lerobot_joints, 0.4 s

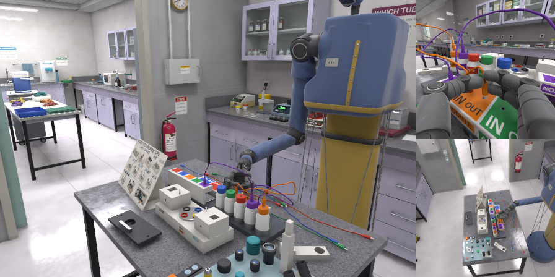R joints -16 6 13 101 -38 5 98, 681 -238 107, 89 45 -5, 45 -89 -4, 2, tips 0 -15 159, 15 4 160, -15 14 162. Torso joints 919. Base. Camera 1669 499 690, -71 -65 -27, -68 74 -1
{"j1.pos": -16.1, "j2.pos": 6.4, "j3.pos": 13.2, "j4.pos": 101.1, "j5.pos": -38.3, "j6.pos": 5.3, "j7.pos": 97.8, "grip.pos": 1, "thumb_x.pos": 0.0, "thumb_y.pos": -15.2, "thumb_z.pos": 158.7, "index_x.pos": 15.2, "index_y.pos": 4.0, "index_z.pos": 160.2, "middle_x.pos": -15.2, "middle_y.pos": 14.3, "middle_z.pos": 161.9, "t1.pos": 918.6, "forward.pos": 0.0, "left.pos": 0.0, "turn_left.pos": 0.0}

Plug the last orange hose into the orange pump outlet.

{"j1.pos": -15.7, "j2.pos": 6.1, "j3.pos": 12.7, "j4.pos": 100.4, "j5.pos": -37.9, "j6.pos": 5.2, "j7.pos": 97.0, "grip.pos": 0, "thumb_x.pos": 0.0, "thumb_y.pos": -10.7, "thumb_z.pos": 156.4, "index_x.pos": 15.2, "index_y.pos": 1.0, "index_z.pos": 158.7, "middle_x.pos": -15.2, "middle_y.pos": 8.3, "middle_z.pos": 158.7, "t1.pos": 918.6, "forward.pos": -0.1, "left.pos": 0.0, "turn_left.pos": 0.0}
